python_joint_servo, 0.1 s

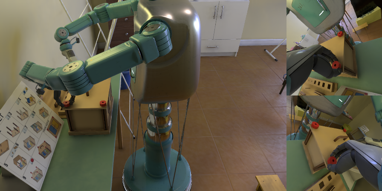R joints 77 34 -89 77 115 -73 -86, 452 -136 930, 0 -1 -100, -51 86 -1, 24, tips 15 28 124, 24 67 125, 7 68 125. L joints 78 25 -88 66 114 -89 -108, 451 134 930, 0 0 -100, 82 57 0, 24, tips 16 -27 124, 23 -66 125, 6 -67 125. Torso joints 368. Base. Camera 123 1048 1597, -3 -82 -57, -100 4 -1
right.servo_j([1.351, 0.588, -1.558, 1.338, 2.010, -1.272, -1.507])
right.gripper.move(0.024)
right.move_thumb(0.015, 0.028, 0.124)
right.move_index(0.024, 0.067, 0.125)
right.move_middle(0.007, 0.068, 0.125)
left.servo_j([1.353, 0.437, -1.537, 1.147, 1.986, -1.551, -1.881])
left.gripper.move(0.024)
left.move_thumb(0.016, -0.027, 0.124)
left.move_index(0.023, -0.066, 0.125)
left.move_middle(0.006, -0.067, 0.125)
torso.move(0.368)
base.move(0.000, 0.000, 0.000)

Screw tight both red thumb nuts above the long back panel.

right.servo_j([1.347, 0.742, -1.595, 1.566, 1.908, -0.946, -1.050])
right.gripper.move(0.010)
right.move_thumb(0.016, 0.038, 0.121)
right.move_index(0.023, 0.062, 0.124)
right.move_middle(0.006, 0.062, 0.123)
left.servo_j([1.388, 0.300, -1.592, 1.015, 1.922, -1.743, -2.204])
left.gripper.move(0.009)
left.move_thumb(0.016, -0.038, 0.121)
left.move_index(0.023, -0.059, 0.123)
left.move_middle(0.006, -0.062, 0.123)
